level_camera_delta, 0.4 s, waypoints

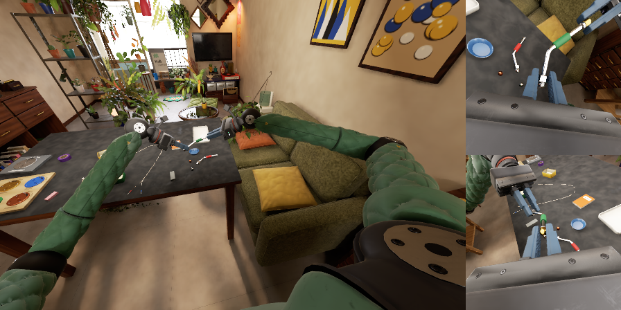R -107 390 626, -89 44 5, 5 0 100, 12. L -226 439 600, 73 63 27, 55 -30 -78, 18. Camera 600, 0 63 78, 100 0 0

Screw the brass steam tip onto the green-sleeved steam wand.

R500500500500500500512 L500500500500500501482
